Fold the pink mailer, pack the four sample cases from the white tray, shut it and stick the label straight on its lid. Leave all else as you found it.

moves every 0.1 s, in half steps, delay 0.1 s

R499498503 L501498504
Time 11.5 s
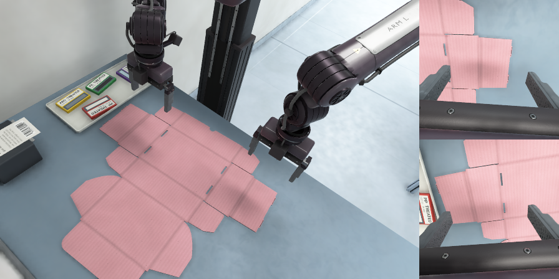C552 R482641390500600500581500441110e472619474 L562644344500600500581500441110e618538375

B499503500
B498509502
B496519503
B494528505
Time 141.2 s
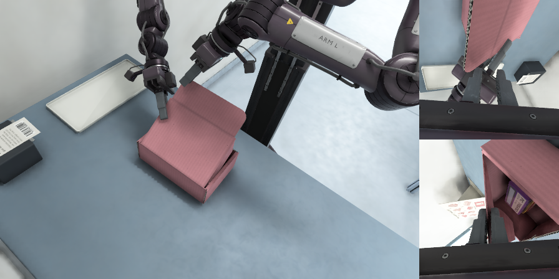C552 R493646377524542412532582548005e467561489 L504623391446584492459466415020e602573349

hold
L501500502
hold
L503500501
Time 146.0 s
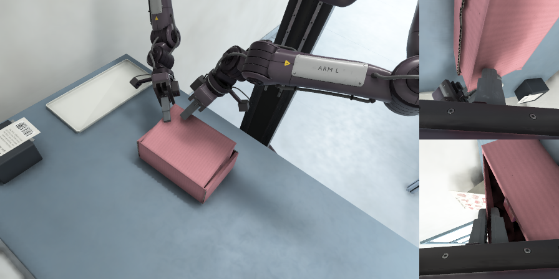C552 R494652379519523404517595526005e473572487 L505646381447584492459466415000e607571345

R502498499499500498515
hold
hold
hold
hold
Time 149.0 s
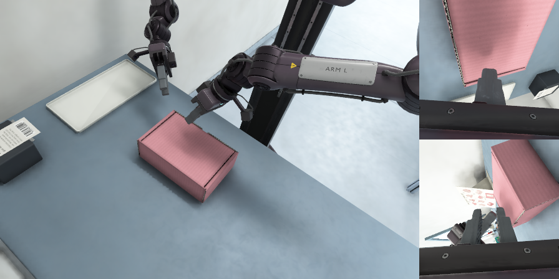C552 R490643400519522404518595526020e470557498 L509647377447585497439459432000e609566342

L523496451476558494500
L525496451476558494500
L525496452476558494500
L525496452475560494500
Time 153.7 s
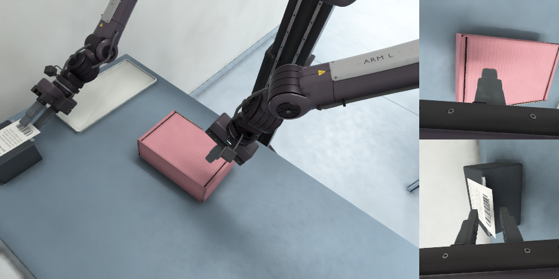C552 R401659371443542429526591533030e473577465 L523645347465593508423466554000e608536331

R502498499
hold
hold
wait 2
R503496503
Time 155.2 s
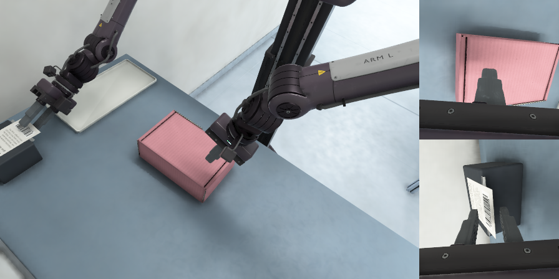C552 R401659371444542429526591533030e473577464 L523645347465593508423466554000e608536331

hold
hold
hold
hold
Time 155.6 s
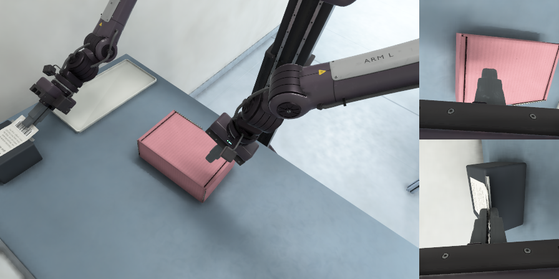C552 R401657371443541428525591532001e473577464 L523645347464593508423466554000e608536331

hold
hold
hold
hold
hold
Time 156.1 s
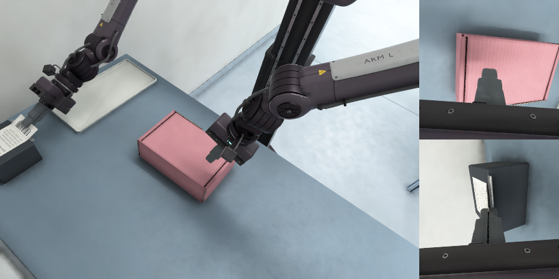C552 R401657370443540428525592531000e473577464 L523645347464593508423466554000e608536331

hold
R506510504
R506506504
R506498504
R506488504
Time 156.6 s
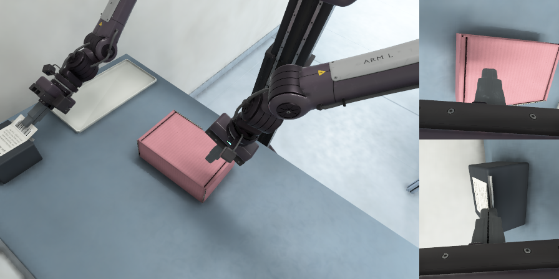C552 R401657370443541428525591532000e473576465 L523646347465593508423466554000e608536331

R506474504
R506460504
R505452502
R503448501
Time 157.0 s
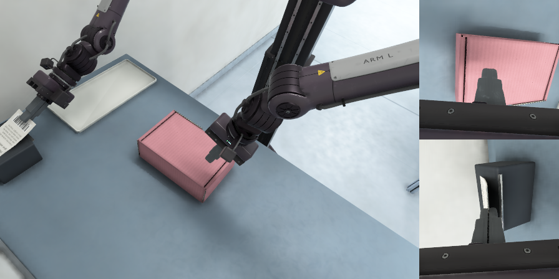C552 R401651371444542429526591533000e470573470 L523645347465593508423466554000e608536331

R502444499
R501444497
R502450499
R503458501
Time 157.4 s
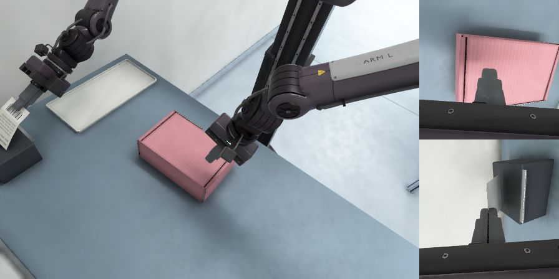C552 R401640371444542429526591533000e466566476 L523645347465593508423466554000e608536331

R503472501e491484503
hold
hold
hold
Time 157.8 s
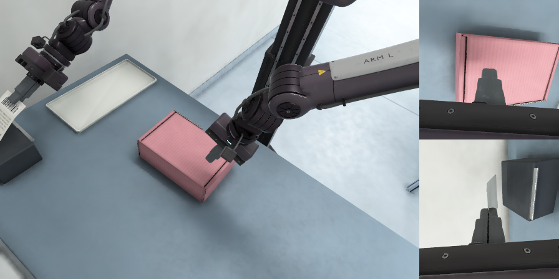C552 R401636371444542429526591533000e464562478 L523645347465593508423466554000e608536331

hold
hold
R560498508489490500500
R616500513480478497500
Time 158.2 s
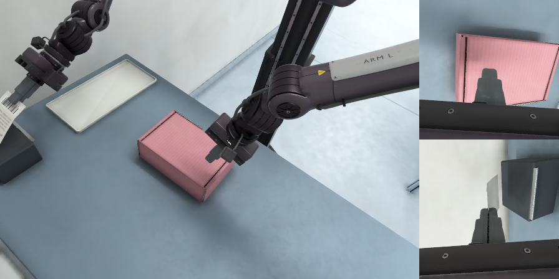C552 R402635371445541428526591532000e464562478 L523645347465593508423466554000e608536331

R634500517478476497500
R633496515478478497500
R632496507477482502500
R630494500479488508500
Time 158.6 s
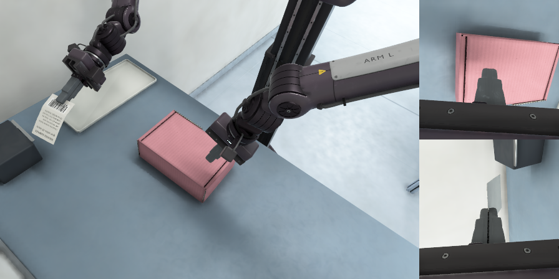C552 R431636374459530414524595521000e467562487 L523645347465593508423466554000e608536331

R631492491481498513500
R626486484483508517500e537562480
R625486480489514517500
R624486478494516517500
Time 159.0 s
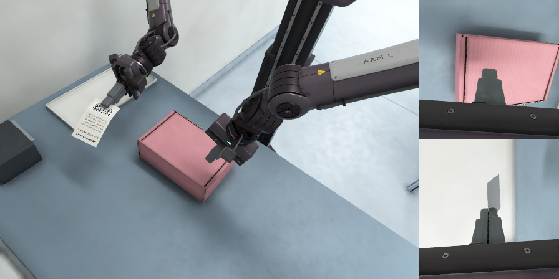C552 R459634372456514411514599509000e473571487 L523645347465593508423466554000e608536331

R624492483502516512500
R624498489510514503500
R624508495519510493500
R626514501527508486500
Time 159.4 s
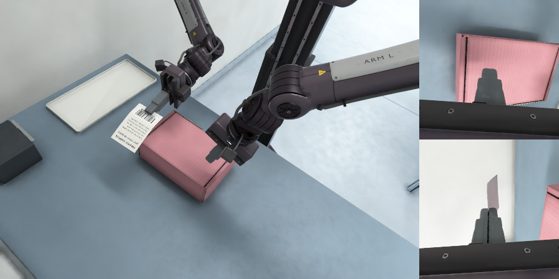C552 R486633369446516418510599512000e487586481 L523645347465593508423466554000e608536331

R627516505531506480500e577542489
R617516506530504478500e589538498
R572510506520502486500e564522500
R525502504
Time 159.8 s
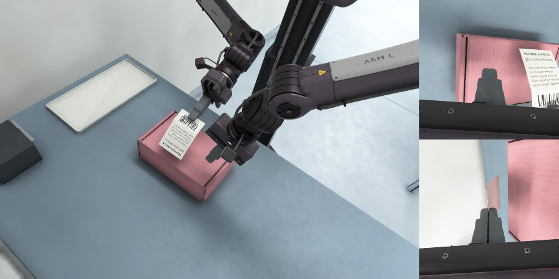C552 R512637370447541426524591533000e504595480 L523645347464593508423466554000e608536331

hold
R496500501
hold
hold
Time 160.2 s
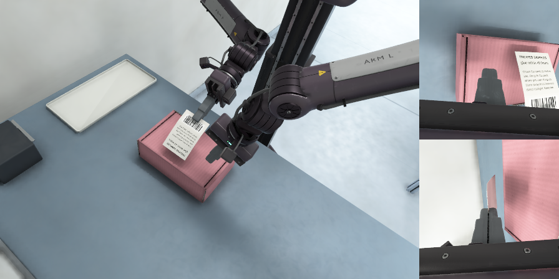C552 R512637370447542427525591534000e507596480 L523646347465593508423466554000e608536331

R501498502
R499500503 L501498502
hold
hold
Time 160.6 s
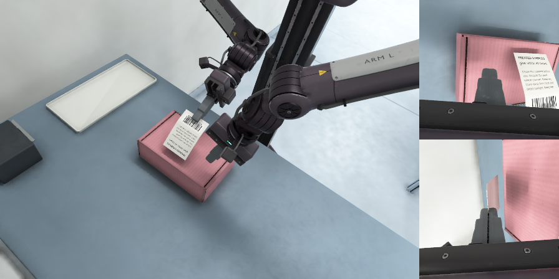C552 R512637370447542427525591534000e507596480 L523645347464593508423466554000e608536331

hold
R492502507
R484506514
R487512511
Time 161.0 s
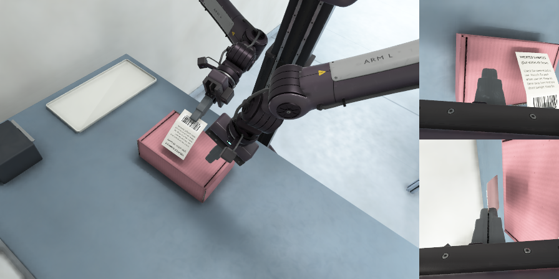C552 R511638371447542427525591534000e506596481 L523645347464593508423466554000e608536331

R496518506
R501522502
R503522501 L498498505
R506522506 L477498519
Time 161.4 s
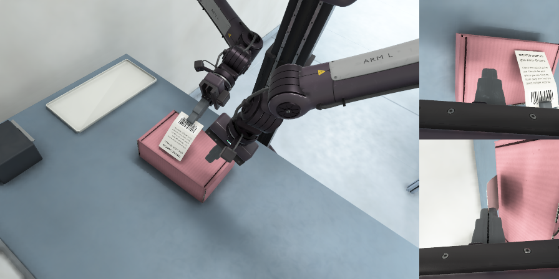C552 R509642372447542427525591534000e505595482 L523645347465593508423466554000e608536331

R509524514 L455498535500502500500
R510526516 L444498544
R508526516 L442498545
R509528514 L445502541501502502500
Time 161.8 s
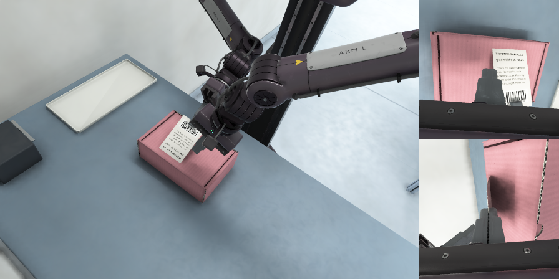C552 R511648374447542427525591534000e507596482 L512645354465593509424466555000e600538334

R508528510 L450512539
R506524506 L465534528
R505518502 L484550514
R503512503 L496544506
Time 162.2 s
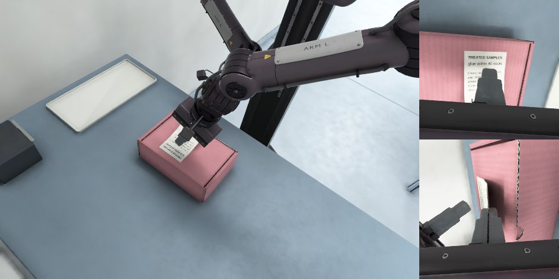C552 R512654376447542427525591534000e509596482 L503651361464593509424465555000e589543339

R503508501 L501528502
L504516501
L504510499
hold
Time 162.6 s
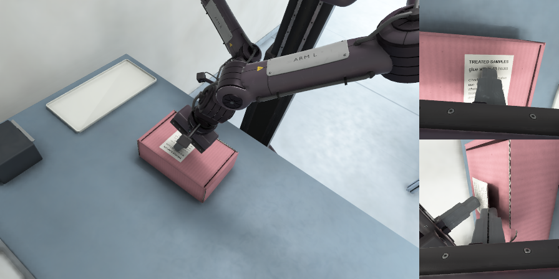C552 R512655376447542427525591534000e510596482 L502657362464593509424465555000e587548342

L503502501
hold
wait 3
R504498499
hold
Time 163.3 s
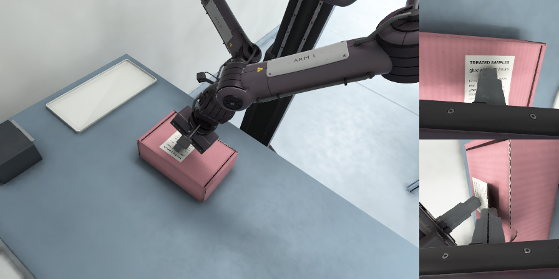C552 R512655376447542427525591534000e510596482 L502657361464593509424465555000e587549342

hold
hold
hold
hold
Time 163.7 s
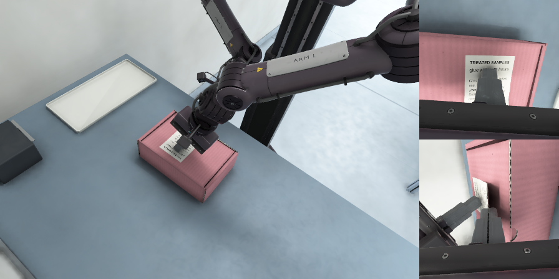C552 R512655376447542427525591534000e510597481 L502657361464593509424465555000e587549342

R502496499500500500512
R502494499
hold
R503498503
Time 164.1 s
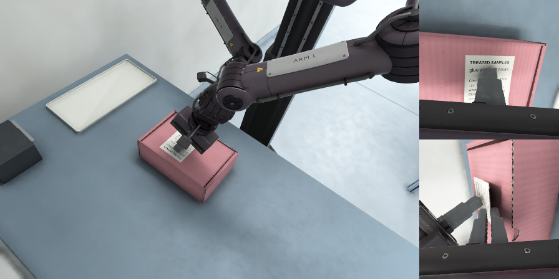C552 R512655376447542427525591534011e510597481 L502657361464593509424465555000e587549342

R509494512
R516488520
R524482532
R533476543e522494537 L501498502
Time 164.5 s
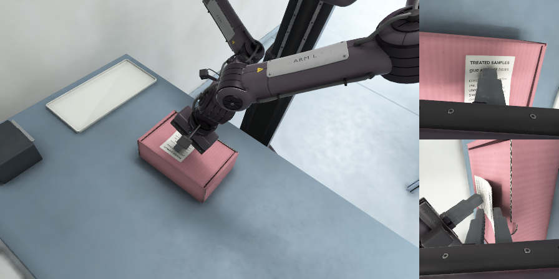C552 R515653378447542427525591534012e510596483 L502657361464593509424465555000e587549342

R537472548e538490552 L503488503e495488498
R533470550e540486558 L505476509
R508466552e516476560 L520480527
R481466558 L535496545
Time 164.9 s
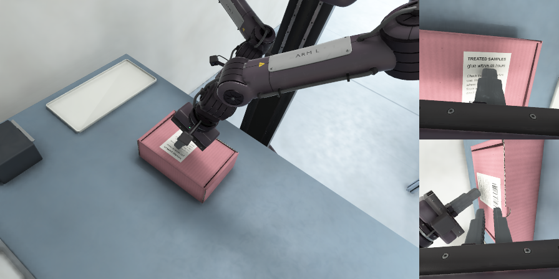C552 R521647389447543427525590535012e517594494 L503654363464593509424465555000e587546341

R470464558 L528512535
R468464558e467458550 L512522515
R468466558e475452554 L503516503
R472468553e473456544 L503502501
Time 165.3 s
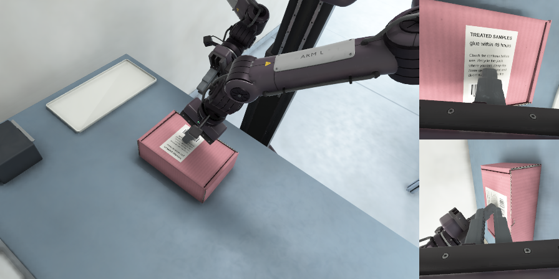C552 R514639402447543427525590535012e511585506 L508657369464593509424465555000e590548340

R484480531e480474522 L503486501
R497492510e493494505 L506476506
L522482526
L537496544
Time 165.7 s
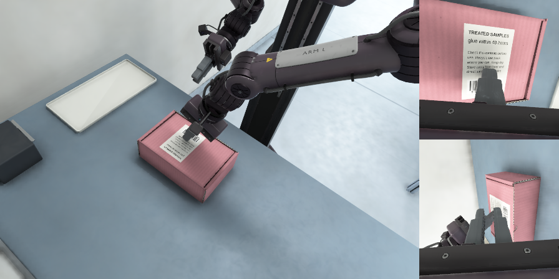C552 R511636408447543427525591534012e507579512 L508654370464593509424465555000e590547340

L528510537
L512520517
L504516505
L502504499
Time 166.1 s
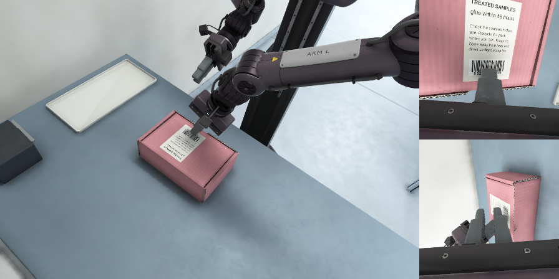C552 R511636408447542427525591534012e507579512 L513657376464593509424465555000e592549340

L502486499
R503498501 L504468499
L511440494
L523418487e526444473
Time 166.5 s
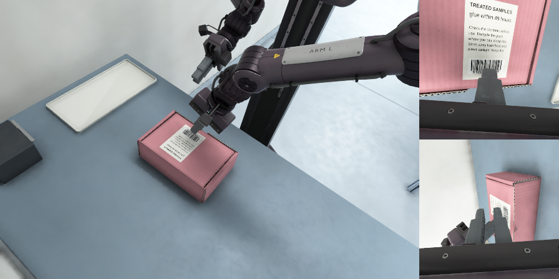C552 R511636408447542427525591534012e507579512 L513653376464593509424465555000e593547339

L547428472
L572450457
L583464448
L585470446
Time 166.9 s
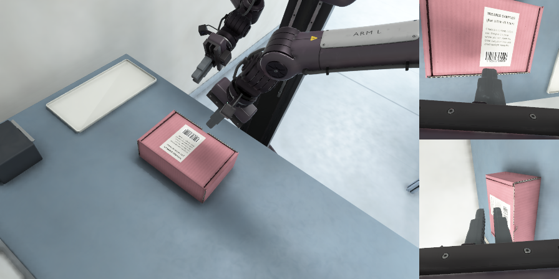C552 R511636408447542427525591534012e507579512 L525638368464593509424465555000e604536332

L585472446e593462485
L577474453
L545484473
L516496492
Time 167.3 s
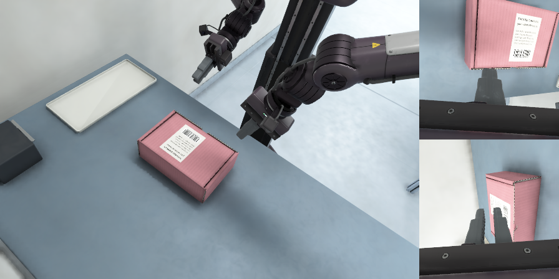C552 R511636408447542427525591534012e507579512 L542633357464593509424465555000e625528328

hold
hold
hold
hold
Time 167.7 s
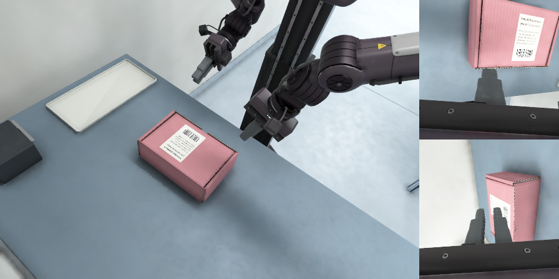C552 R511636408447542427525591534012e507579512 L542633357464593509424465555000e627528329

hold
R501500504
hold
hold
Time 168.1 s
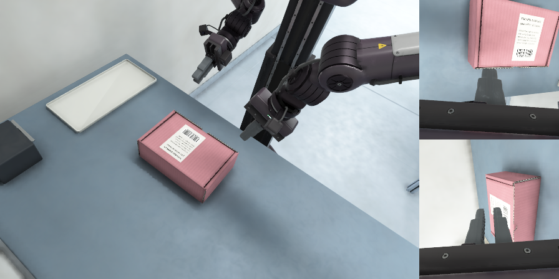C552 R511636408447542427525591534012e507579512 L543633357464593509424465555000e627528329

hold
R503500501500500500540 L501498502500500500540
R503500501500500500540 L501498502500500500540
R501498502500500500540 L501500502500500500540
R501498502498500501540 L503500501500500500540
R501500502498500501540 L503498501500500500540
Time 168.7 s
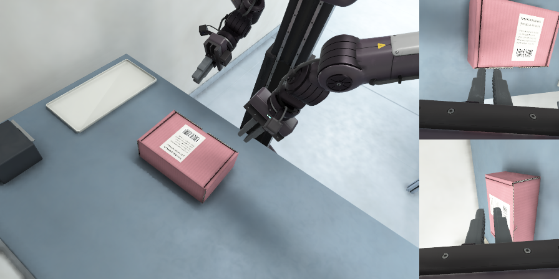C552 R511636408447542427525591534012e507579512 L542633357464593509424465555017e627528329

R503500501500500500538 L501498502500500500528
hold
hold
hold
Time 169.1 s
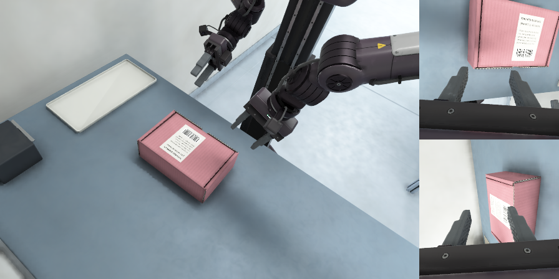C552 R511636408447542427525591534052e507579512 L542633357464593509424465555060e627528329

hold
hold
hold
hold
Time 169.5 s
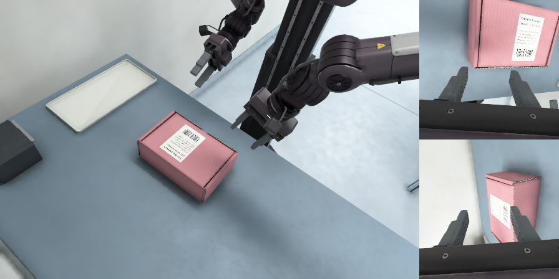C552 R511636408447542427525591534059e507579512 L542633357464593509424465555060e627528329

hold
hold
hold
hold
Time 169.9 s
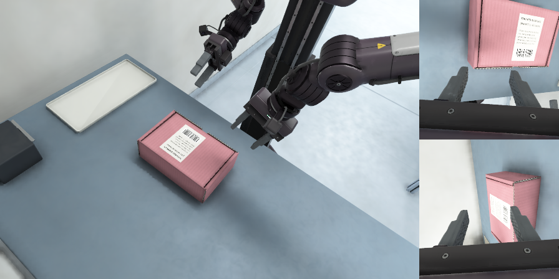C552 R511636408447542427525591534059e507579512 L542633357464593509424465555060e627528329

hold
hold
hold
hold
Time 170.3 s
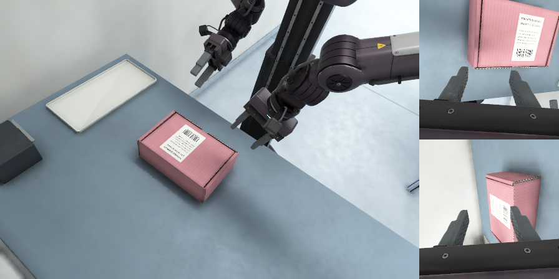C552 R511636408447542427525591534059e507579512 L542633357464593509424465555060e627528329

done
